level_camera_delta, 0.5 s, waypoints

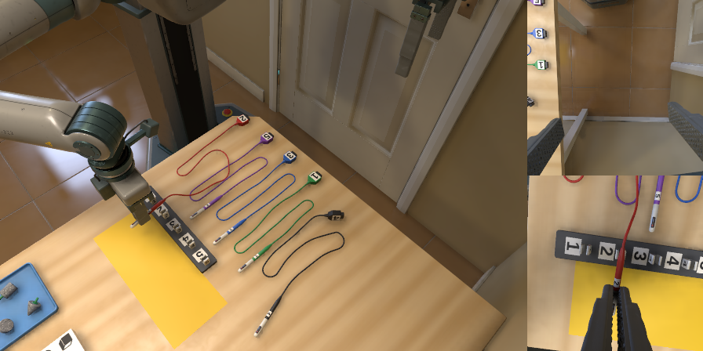R -255 719 408, 0 100 0, 67 0 -75, 6. L 292 496 638, 0 100 0, 62 0 78, 128. Camera 1604, -1 82 58, 100 1 0

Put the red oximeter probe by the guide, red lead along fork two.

R490505490499500500494 L500500500
